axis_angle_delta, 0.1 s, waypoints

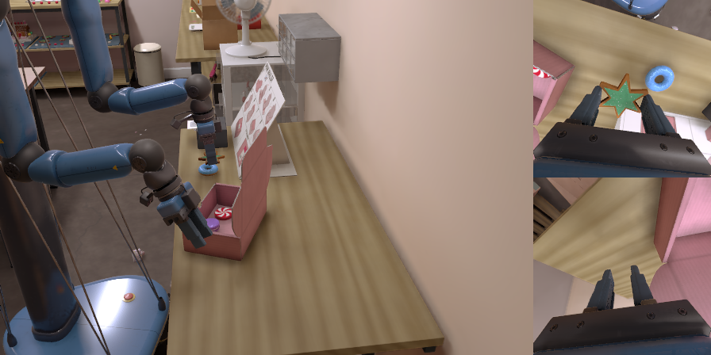R 508 -269 888, 49 -8 -87, 15 99 0, 30. L 428 176 867, 10 3 -99, -30 95 0, 64. Base. Camera 774 -1165 1569, -11 86 -50, 99 12 -1

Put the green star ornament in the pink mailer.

right position: 0.0 0.0 0.0; rotation: 0.00 0.01 1.00 0.5
left position: 2.7 -9.3 1.7; rotation: -0.01 0.00 -1.00 13.5; gripper: 6.3
base: 0.0 0.0 0.0
